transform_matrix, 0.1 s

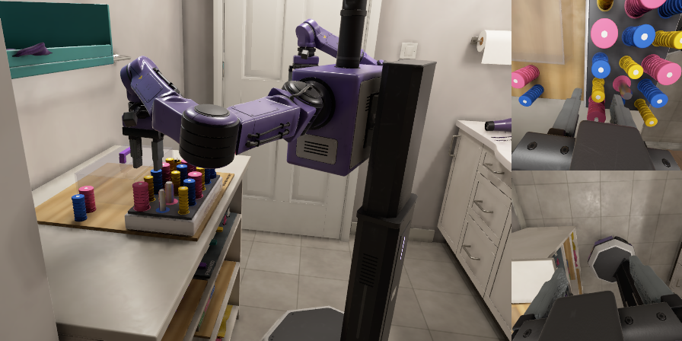R 353 -372 1062, 0 0 -100, -83 -55 0, 94. L 384 406 950, 0 0 -100, -95 -31 0, 45. Camera -314 1008 1266, 50 -79 -34, -84 -55 4
right matrix: 0.551 -0.834 -0.001 0.353 -0.834 -0.551 0.001 -0.372 -0.001 0.000 -1.000 1.062; gripper: 0.094
left matrix: 0.312 -0.950 0.004 0.384 -0.950 -0.312 -0.005 0.406 0.006 -0.002 -1.000 0.950; gripper: 0.045

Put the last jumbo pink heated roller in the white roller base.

right matrix: 0.551 -0.835 0.000 0.353 -0.835 -0.551 0.001 -0.372 -0.001 0.000 -1.000 1.062
left matrix: 0.241 -0.970 -0.002 0.364 -0.970 -0.241 0.003 0.474 -0.003 0.001 -1.000 0.947
